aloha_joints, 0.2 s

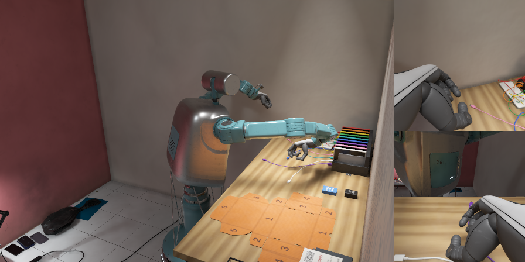R joints 116 33 -123 63 -30 103 103, 478 -254 71, -57 -23 -79, -37 93 0, 11, tips 18 29 106, 18 66 108, 6 44 74. L joints 128 39 -85 130 -116 102 -32, 536 126 248, 47 -40 -79, -64 -76 0, 6, tips 18 -32 107, 18 -62 108, 6 -43 74. Torso joints 154. Base. Camera -389 -1597 804, 24 91 -34, 96 -27 -5
[2.225, 0.684, -1.478, 2.273, -2.029, 1.787, -0.558, 0.06, 0.018, -0.032, 0.107, 0.018, -0.062, 0.108, 0.006, -0.043, 0.074, 2.027, 0.574, -2.143, 1.095, -0.517, 1.799, 1.794, 0.12, 0.018, 0.029, 0.106, 0.018, 0.066, 0.108, 0.006, 0.044, 0.074, 0.154, 0.000, 0.000, 0.000]

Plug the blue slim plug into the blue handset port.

[2.227, 0.680, -1.478, 2.272, -2.028, 1.789, -0.557, 0.06, 0.018, -0.032, 0.106, 0.018, -0.062, 0.108, 0.006, -0.044, 0.075, 2.028, 0.578, -2.143, 1.099, -0.518, 1.797, 1.793, 0.12, 0.018, 0.029, 0.106, 0.017, 0.066, 0.108, 0.006, 0.044, 0.073, 0.154, 0.014, 0.011, 0.107]
